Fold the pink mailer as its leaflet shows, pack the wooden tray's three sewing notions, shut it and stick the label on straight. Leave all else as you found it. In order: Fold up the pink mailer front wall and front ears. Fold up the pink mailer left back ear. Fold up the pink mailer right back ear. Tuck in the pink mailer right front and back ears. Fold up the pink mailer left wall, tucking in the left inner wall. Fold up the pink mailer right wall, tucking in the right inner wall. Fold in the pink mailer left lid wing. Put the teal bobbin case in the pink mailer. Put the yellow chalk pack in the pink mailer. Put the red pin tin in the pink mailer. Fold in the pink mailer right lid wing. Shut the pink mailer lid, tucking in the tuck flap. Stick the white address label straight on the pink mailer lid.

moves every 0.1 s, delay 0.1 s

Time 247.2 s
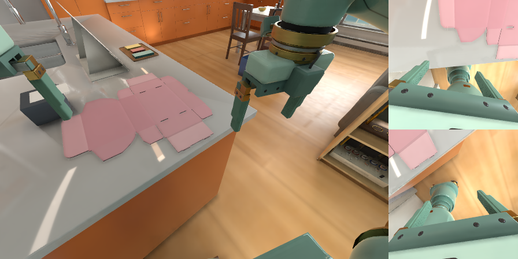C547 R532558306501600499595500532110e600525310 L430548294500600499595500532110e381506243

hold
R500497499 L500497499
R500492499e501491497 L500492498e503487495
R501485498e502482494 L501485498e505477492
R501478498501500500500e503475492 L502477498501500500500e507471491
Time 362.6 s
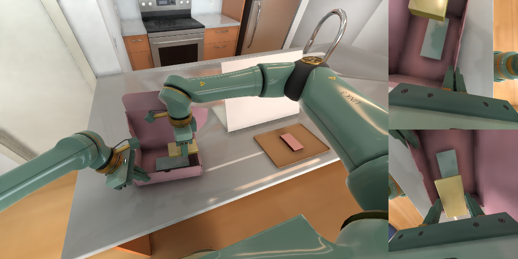C547 R485613328501600499480501598054e560547330 L460624307550586508518499402003e381578252

R477535496e476520497
R492540498
R500532500
R501519500
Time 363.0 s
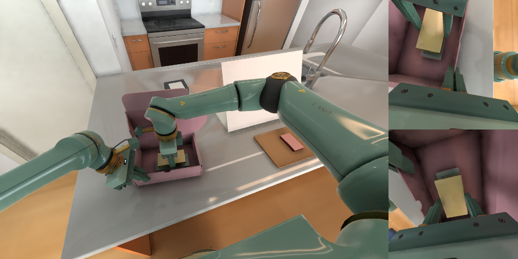C547 R477627326501600499482501598054e548555329 L460623307550586508518499402003e381578252

R500508500
R500503499500500500514
hold
hold
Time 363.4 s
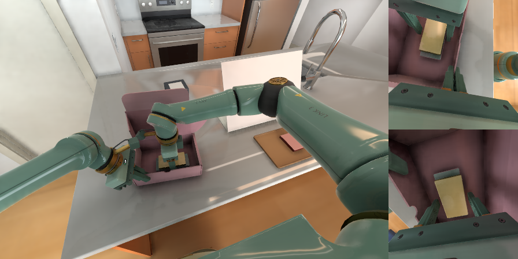C547 R477630327500600499482501598068e548558328 L460624307550586508518499402003e381578252

hold
hold
hold
R500476500
R504454501
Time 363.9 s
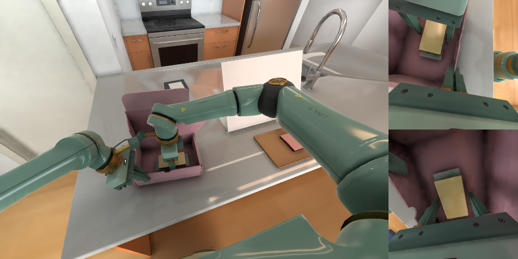C547 R477630326501600499482501598068e548559328 L460623307550586508518499402003e381578252

R524453504
R546467508
R561481512
R567492513500498500500
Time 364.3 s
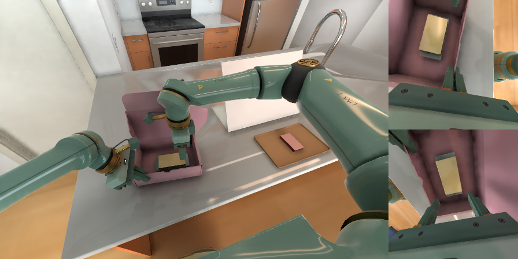C547 R489613329500600500481500598068e558548330 L460623307550586508518499402003e381578252

R569498513500492499500
R569501512500484499500
R568504512499475499500
R568505513499468499500
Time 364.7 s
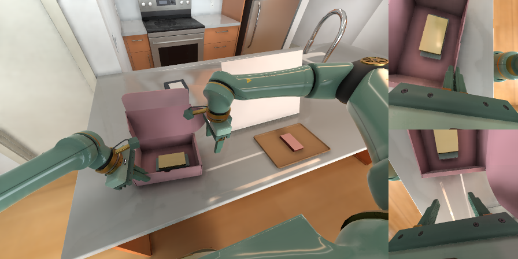C547 R518612335500600500465500594068e585545324 L460623307550586508518499402003e381578252

R568505514500465499500e549491468
R569506513500464499500
R569506513500464499500
R569506513500465500500
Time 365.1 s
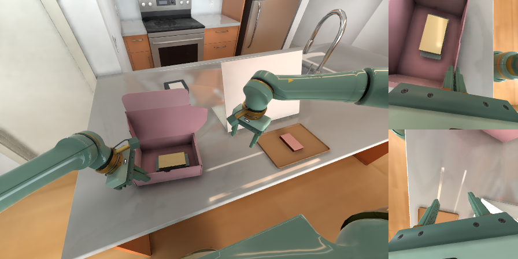C547 R546615341500600499424501565068e606543310 L460624307550586508518499402003e381578252

R569506514500465500500
R568506513500464499500
R568506513501464499500
R568506513501465499500
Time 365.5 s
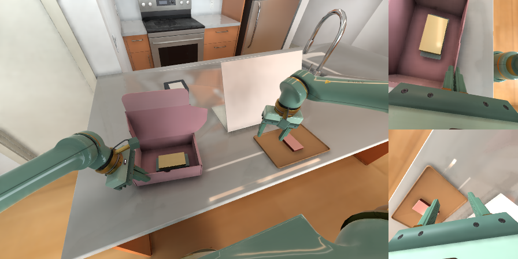C547 R574618347500600499402500518068e620544296 L460624307550586508518499402003e381578252

R569506513500465499500
R564505512500467499500
R541503508500479499500
R516501503500492499500
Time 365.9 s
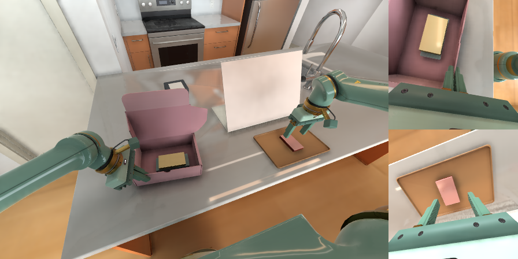C547 R601620352500600499404500471068e625545287 L460624307550586508518499402003e381578252

hold
hold
R499511500501500500496
R499523500501499500494
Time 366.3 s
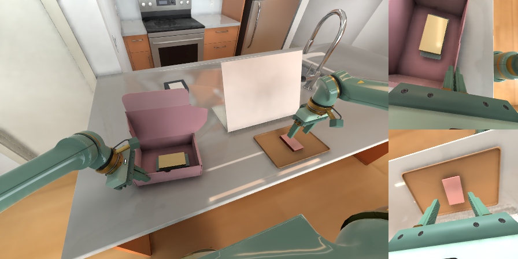C547 R602621353501600499405500468067e625546287 L460624307550586508518499402003e381578252

R499525500500499500500
R499520500
R500515500
R500511499
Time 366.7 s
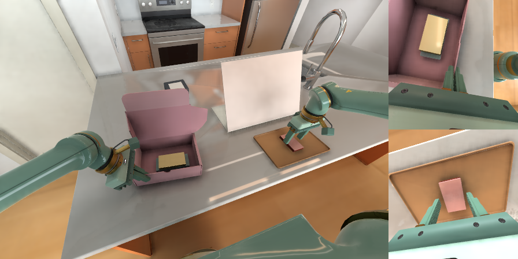C547 R602631353500600499406500467062e623547289 L460624307550586508518499402003e381578252

R500506499
hold
hold
R500499500500500500460
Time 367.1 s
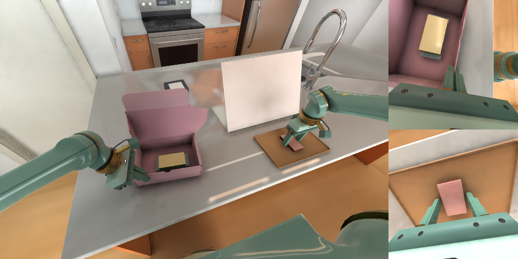C547 R602633352500600499406500467062e623547290 L460624307550586508518499402003e381578252

R500499500500500500460
R500500500500500500460
R500500499500500500490
R500499499500500500490
R500499499500500500490
hold
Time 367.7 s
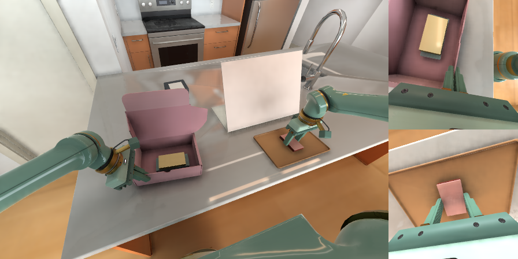C547 R602633352500600499406500467049e623547290 L460624307550586508518499402003e381578252

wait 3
R497485499500505500500
R492471498500513500500
R484468497500527500500
R476473495500539500500
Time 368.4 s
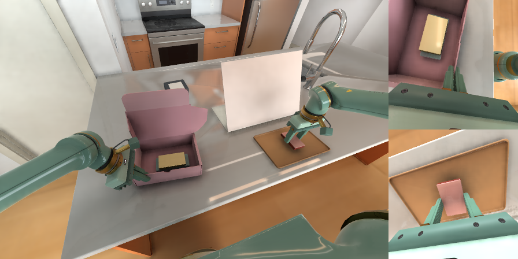C547 R600627352500600500403500475049e624546288 L460624307550586508518499402003e381578252

R472476495500545500500
R470478494500545500500
R459483491500537500500e495494511
R447489489500527500500e491492518
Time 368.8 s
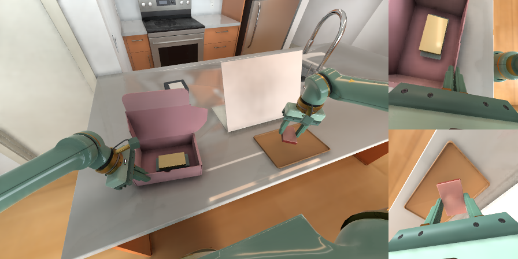C547 R589617350501600500406501535049e624545288 L460624307550586508518499402003e381578252

R438493487500519501500e484493525
R433496486500516501500e479496530
R431497486500515501500e473495535
R431498485499515501500
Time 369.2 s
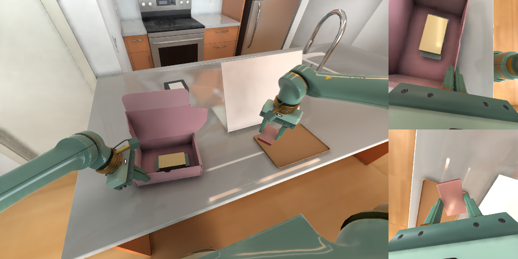C547 R565613345501600500423501564049e618543298 L460624307550586508518499402003e381578252

R431497486499514501500
R431497486500514501500
R431497485500515501500
R431497485500515501500e448501532
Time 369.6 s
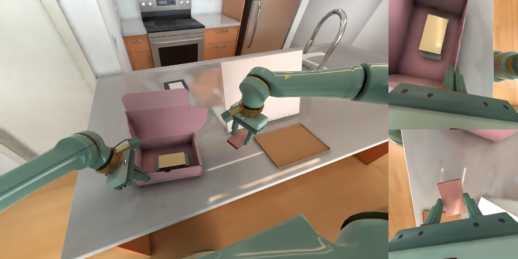C547 R536612339501600499438501579049e602541314 L460624307550586508518499402003e381578252

R431497485500516501500
R430498486500517501500
R430499486500520501500
R432501487500522501500
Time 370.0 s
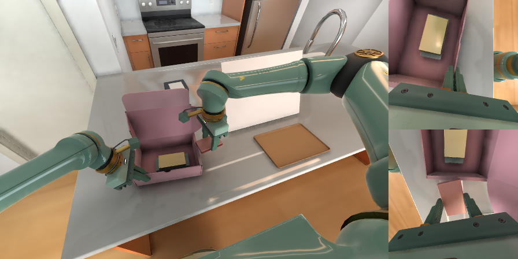C547 R507611333501600500459501591049e578543326 L460624307550586508518499402003e381578252

R438507488500516501500
R447516489500508501500
R465529493
R482537496
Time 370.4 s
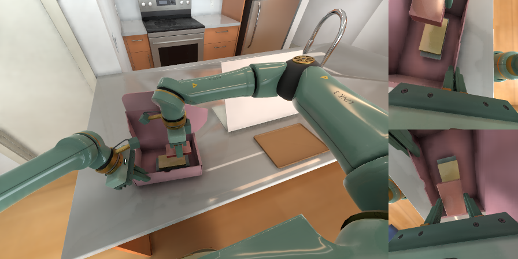C547 R482614328502600499481501598049e553548330 L460624307550586508518499402003e381578252

R494531499
R499519500
R500508500
R500503500500500500514
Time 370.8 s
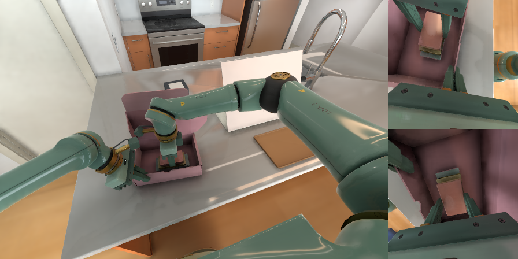C547 R477626327501600499481501598049e547556328 L460624307550586508518499402003e381578252

R500502500
hold
hold
hold
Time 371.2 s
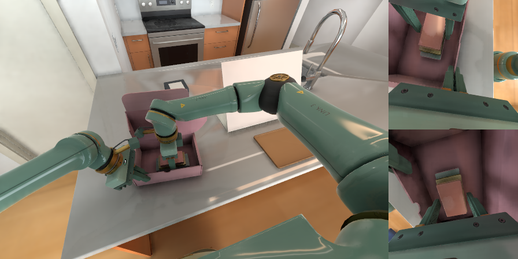C547 R477627327501600499481501598063e547556328 L460624307550586508518499402003e381578252

hold
R503477500500500503500
R507455502499500506491
R516444505497500514500e547478502
R525445507495500522494e570489496
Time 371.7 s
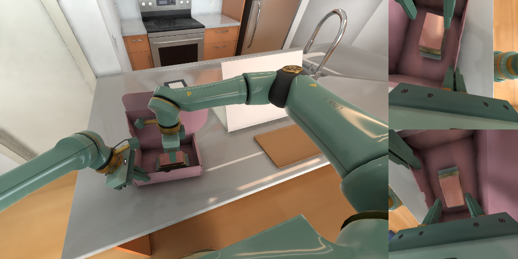C547 R479615327494600498481501598054e552552329 L460624307550586508518499402003e381578252

R531445511495501527500e580498487
R533446513495501529500e579504478
R533447515494500529500
R532448517494500529500
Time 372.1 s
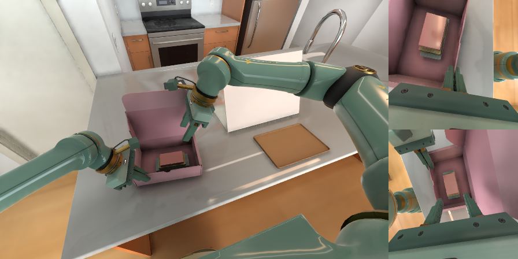C547 R491592332456590492482500598050e582550325 L460624307550586508518499402003e381578251

R526450524495500526500
R518454530496500522500
R504464535498500516500
R492476534499500510500
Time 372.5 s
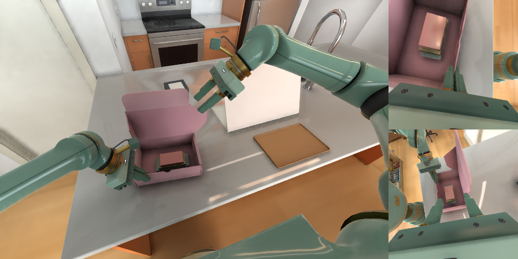C547 R500573343429569487482500598050e600551315 L460624307550586509518499402003e381578252

R479493519
R471508503
R467516495
R470516494
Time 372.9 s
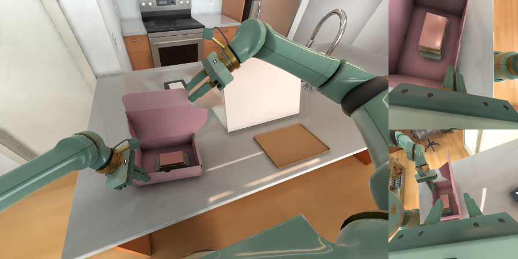C547 R491572349425565486481500598050e593552319 L460624307550586508518499402003e381578252

R481510496
R493504498500500501460
R500500499500500501460
R501499499500500500467
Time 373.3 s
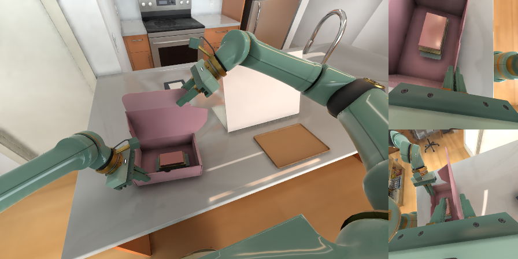C547 R484576348425564486481500598018e588555322 L460624307550586508518499402003e381578252

hold
hold
hold
R501500499502500500500
R501500498512500502500
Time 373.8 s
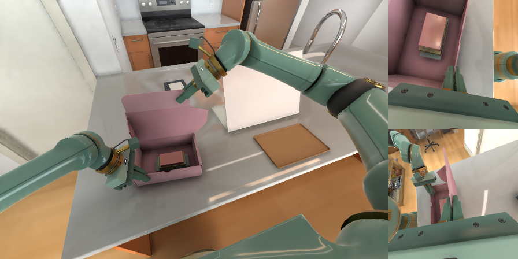C547 R484575348425564486481500598002e588555322 L460624307550586508518499402003e381578251

R501501496522500504500
R502502494526500505500
R502502493527500505500
R501503494528500505500
